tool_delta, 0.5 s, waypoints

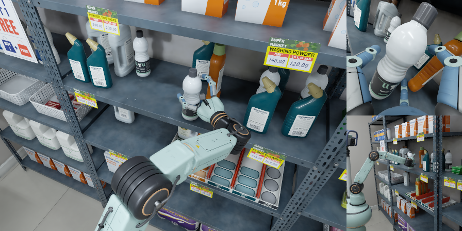R 82 573 729, -41 0 91, 91 0 41, 112, tips 0 -64 146, 55 32 147, -55 32 146. Base. Camera 1071, 0 69 72, 100 0 0

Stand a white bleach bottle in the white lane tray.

R500500500500500500452t500529500i481489500m519489500 B500500500
